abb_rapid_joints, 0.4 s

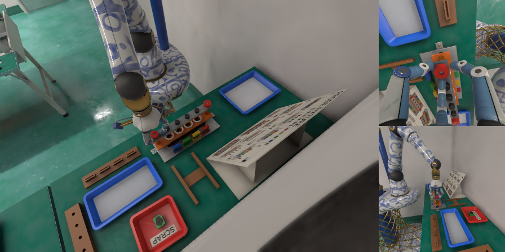R joints 36 17 12 123 -5 42 -158, 392 -157 120, -1 0 -100, -74 68 1, 39, tips 0 -28 147, 24 14 147, -24 14 147. Torso joints 518. Base. Camera 746 -204 678, -46 26 -85, 57 82 -5
MoveAbsJ [36.1,16.6,12.1,122.5,-5.1,41.9,-158.1], vmax, fine, tool0;
g_MoveTo 39.5;
Set_thumb [0.0,-27.9,146.7];
Set_index [23.8,13.7,146.8];
Set_middle [-24.3,13.6,146.8];
Set_torso [518.1];
Set_base [0.0,0.0,0.0];

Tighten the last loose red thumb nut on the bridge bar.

MoveAbsJ [36.5,16.7,12.5,122.6,-5.2,41.8,-160.6], vmax, fine, tool0;
g_MoveTo 38.2;
Set_thumb [0.0,-26.4,146.7];
Set_index [22.3,12.6,146.8];
Set_middle [-23.7,13.9,146.9];
